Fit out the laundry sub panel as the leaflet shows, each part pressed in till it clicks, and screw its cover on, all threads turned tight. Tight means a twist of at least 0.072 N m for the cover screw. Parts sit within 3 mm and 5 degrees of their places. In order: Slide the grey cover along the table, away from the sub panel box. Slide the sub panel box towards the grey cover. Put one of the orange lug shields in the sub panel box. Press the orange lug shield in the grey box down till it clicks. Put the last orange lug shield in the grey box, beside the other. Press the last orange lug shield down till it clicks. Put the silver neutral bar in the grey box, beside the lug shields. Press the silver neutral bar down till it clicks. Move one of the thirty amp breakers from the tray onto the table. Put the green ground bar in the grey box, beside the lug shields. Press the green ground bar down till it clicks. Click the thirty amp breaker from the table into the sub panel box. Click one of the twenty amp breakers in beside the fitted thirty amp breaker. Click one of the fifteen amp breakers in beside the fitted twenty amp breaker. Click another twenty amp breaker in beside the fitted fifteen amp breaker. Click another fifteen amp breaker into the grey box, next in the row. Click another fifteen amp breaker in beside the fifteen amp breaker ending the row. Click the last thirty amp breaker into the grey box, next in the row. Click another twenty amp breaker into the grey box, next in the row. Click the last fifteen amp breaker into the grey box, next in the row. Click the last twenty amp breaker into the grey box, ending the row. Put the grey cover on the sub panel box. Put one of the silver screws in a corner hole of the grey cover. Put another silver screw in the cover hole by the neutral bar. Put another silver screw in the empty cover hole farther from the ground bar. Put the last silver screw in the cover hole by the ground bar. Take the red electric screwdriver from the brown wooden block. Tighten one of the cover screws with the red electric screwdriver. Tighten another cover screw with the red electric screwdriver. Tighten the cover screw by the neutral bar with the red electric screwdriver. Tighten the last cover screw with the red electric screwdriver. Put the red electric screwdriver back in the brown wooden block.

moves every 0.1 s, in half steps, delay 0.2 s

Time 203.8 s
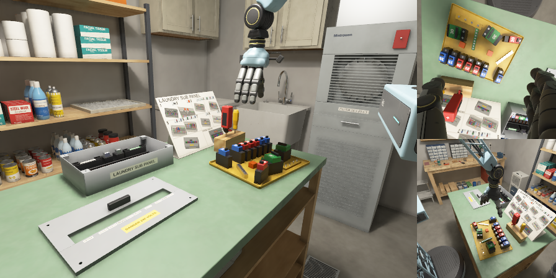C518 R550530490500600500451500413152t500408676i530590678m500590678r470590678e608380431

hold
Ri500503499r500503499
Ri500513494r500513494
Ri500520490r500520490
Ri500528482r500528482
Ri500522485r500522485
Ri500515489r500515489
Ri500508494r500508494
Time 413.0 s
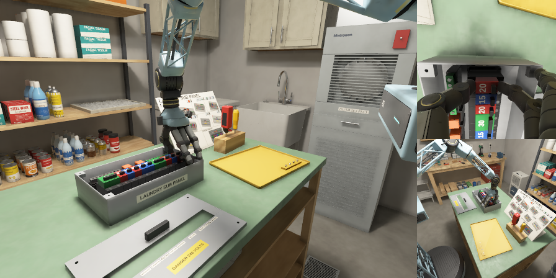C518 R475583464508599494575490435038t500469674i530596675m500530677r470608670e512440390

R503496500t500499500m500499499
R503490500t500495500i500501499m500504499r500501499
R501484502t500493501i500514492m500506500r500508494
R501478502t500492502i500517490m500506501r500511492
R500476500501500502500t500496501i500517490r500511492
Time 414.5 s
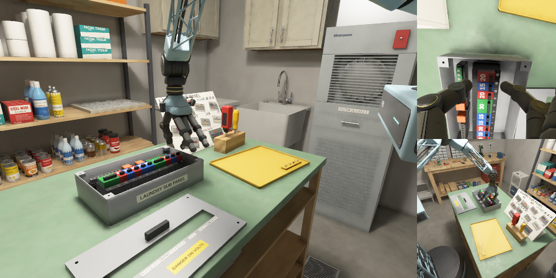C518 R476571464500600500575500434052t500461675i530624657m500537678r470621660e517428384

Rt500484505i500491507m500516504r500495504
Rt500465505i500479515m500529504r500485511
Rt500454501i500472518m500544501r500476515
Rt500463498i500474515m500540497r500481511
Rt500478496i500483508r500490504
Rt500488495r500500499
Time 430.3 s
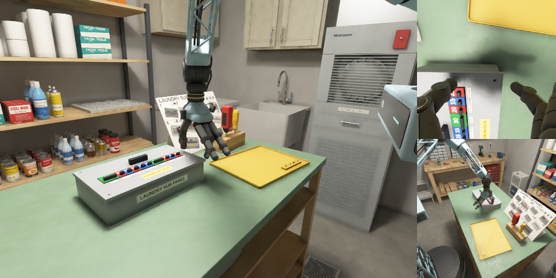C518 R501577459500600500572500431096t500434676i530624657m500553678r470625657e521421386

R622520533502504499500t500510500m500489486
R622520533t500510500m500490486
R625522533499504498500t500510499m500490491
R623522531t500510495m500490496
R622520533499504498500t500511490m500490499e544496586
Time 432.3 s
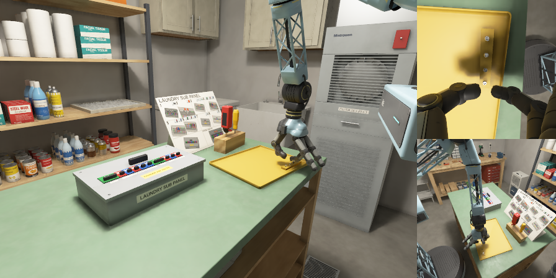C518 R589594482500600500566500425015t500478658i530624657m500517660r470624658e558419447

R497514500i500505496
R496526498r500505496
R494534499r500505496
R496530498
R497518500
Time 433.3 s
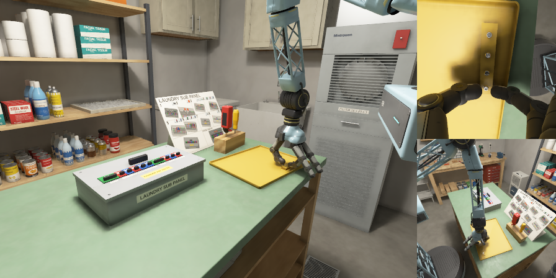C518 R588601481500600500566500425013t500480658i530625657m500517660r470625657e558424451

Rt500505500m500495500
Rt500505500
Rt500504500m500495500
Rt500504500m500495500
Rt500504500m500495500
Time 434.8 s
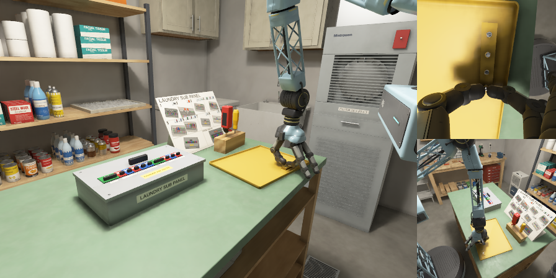C518 R588600481500600500566500425001t500486658i530611668m500510660r470607671e558423450

R501482502i500492504r500505497
hold
hold
hold
R495486497
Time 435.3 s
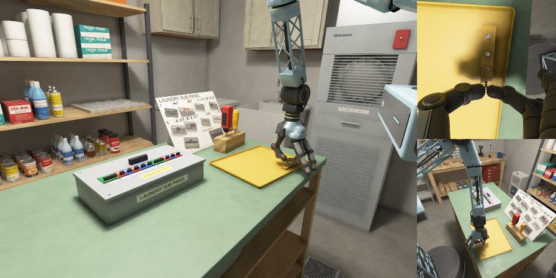C518 R588597482500600500566500425001t500486658i530600673m500510660r470609670e558421448

R488470492
R467462478500496500500
R444464463500494500500
R416472447500490500500
R400480437500488500500
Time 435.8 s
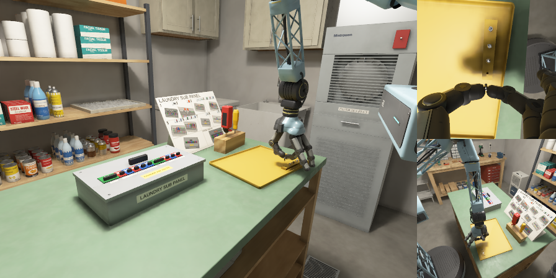C518 R582590478500600500568500427001t500486658i530600673m500510660r470610669e555415440

R392488431500488500500e441486414
R392490431500488500500
R392490431498486501500
R393490432498486501500
R392490433500488500500
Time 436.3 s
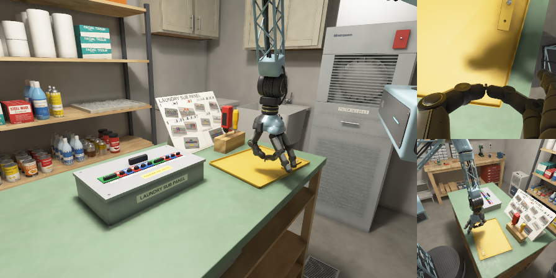C518 R556587461500600500575500434001t500486658i530600673m500510660r470610669e542410419

R390490432500488500500
R389490430500488500500
R393490432500486500500
R392490433500486500500
R392492431498486501500
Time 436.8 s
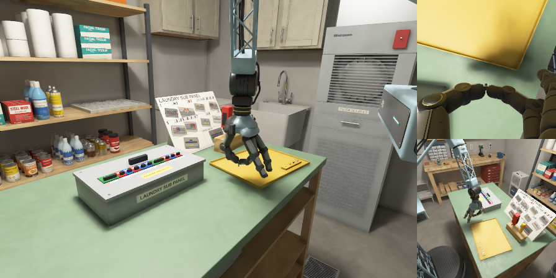C518 R528584444500600500582500443001t500486658i530600673m500510660r470610669e530410394

R392492431498488501500
R393490432500488500500
R392490433500488500500
R390490432501486502500
R393492432500486503500
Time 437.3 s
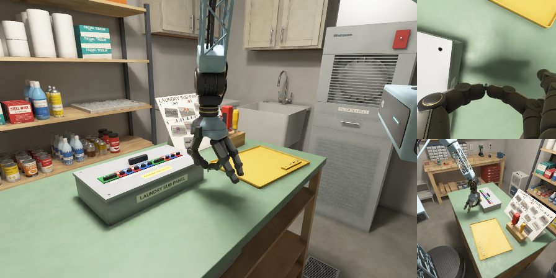C518 R501581426501600500588499452001t500486658i530600673m500510660r470610669e523414369

R392490431500488503500e485528422
R390490432500488500500e485532425
R392490431500486500500e487534433
R392490433500486500500
R395490434500488503500
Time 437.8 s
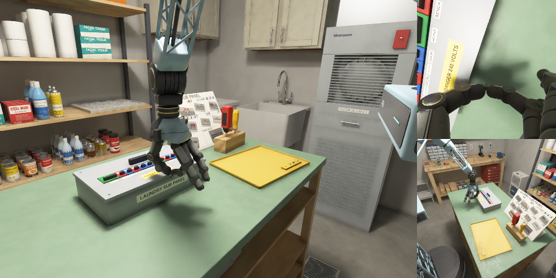C518 R473579409501600500593499463001t500486658i530600673m500510660r470610669e519422350

R393490432500488503500
R399492435500488503500
R413496447498490501500
R433500459498492501500
R459504474
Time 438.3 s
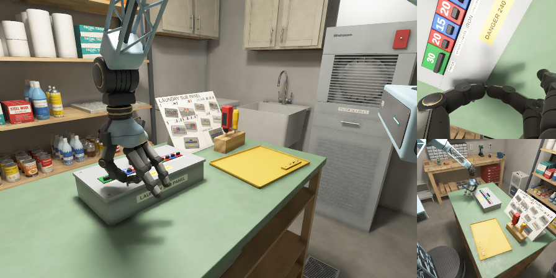C518 R448577393501600500596499472001t500486658i530600673m500510660r470610669e516431340

R477504485500496503500
R492504493
hold
hold
hold
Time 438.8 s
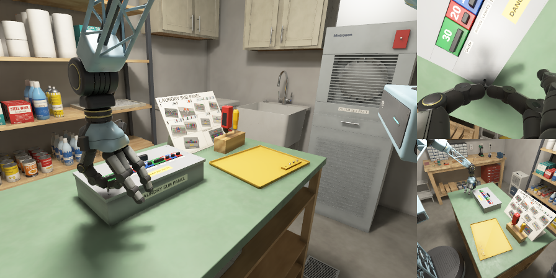C518 R442578389500600500597500475001t500486658i530600673m500510660r470610669e515435339

R498502504
R498506507
R498510507
R498510504
R500508503
R500506500
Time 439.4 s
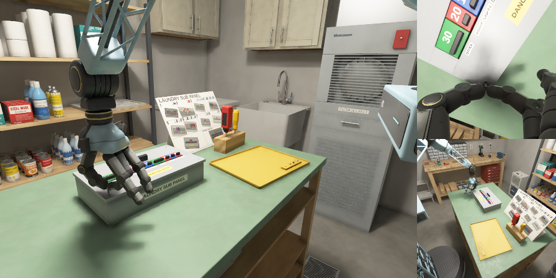C518 R441580390500600500597500475001t500486658i530600673m500510660r470610669e514436340

R500506500
R500504500
R501504502
hold
hold
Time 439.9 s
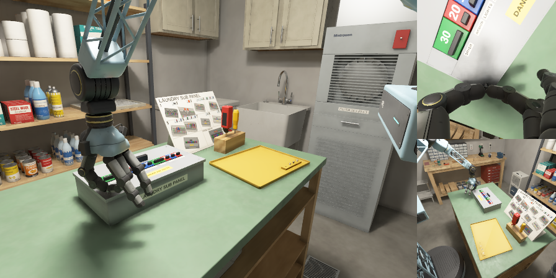C518 R441581390500600500597500475001t500486658i530600673m500510660r470610669e514437340

R501500502
R500502500
hold
R499504498
hold
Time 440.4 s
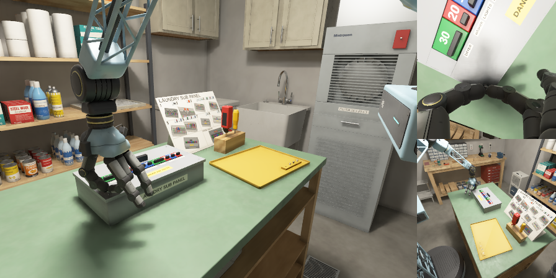C518 R441582390500600500597500475001t500486658i530600673m500510660r470610669e514437340

hold
R501500502
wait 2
R500500500
Rt500502499m500497498r500501500
Rt500501500m500499500
Rt500499500m500501500
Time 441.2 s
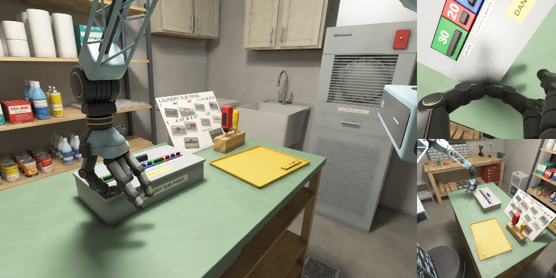C518 R441582390500600500597500475001t500486658i530600673m500510660r470610669e513437340

Rr500500501
Rt500498500m500502500r500498502
Rt500497500i500507496m500504500r500504498
Rt500495500i500514492m500506500r500508494
Ri500515491r500511491
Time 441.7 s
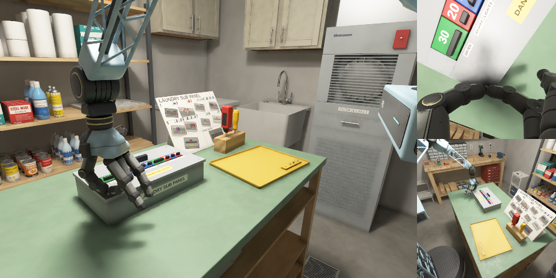C518 R441582390500600500597500475004t500484658i530601673m500512661r470609669e513437340

Ri500513491r500510492
Ri500511492r500508493
R500496500i500509493r500509492
R500488500i500507495r500505496
R507482505500502500500r500505496
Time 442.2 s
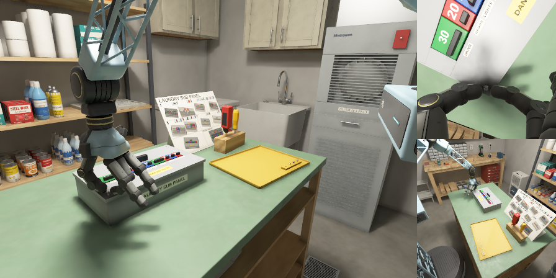C518 R441582390500600500597500475013t500481658i530619661m500517661r470620661e513437340

R517482512
R537486524500504500500
R560494539502506499500
R581500552502510499500
R599504564500512500500
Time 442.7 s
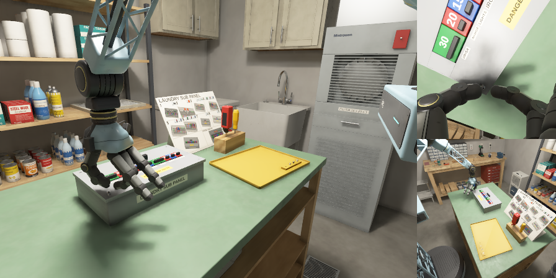C518 R446579393500600500596500473013t500480658i530625657m500517661r470623658e516432341

R611506570499512498500r500502498e513460541
R613506573499512498500
R611508570499512498500
R612510571502512499500
R613508573502514499500r500503497
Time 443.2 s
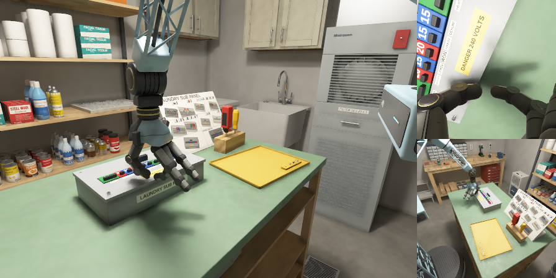C518 R474580411499600500593500463013t500480658i530624657m500517661r470623659e519421353

R614508570500514497500
R611508570499512498500
R612508571499512498500
R613508573500512500500
R612508571502512499500
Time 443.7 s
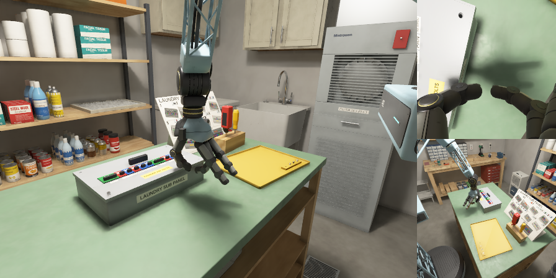C518 R500582427500600500589500454013t500480658i530624657m500517661r470622659e524414373

R612508571500514497500e525490591
R612508571499514498500e529492593
R612508571500512500500
R612508571500512500500
R612508571500512500500
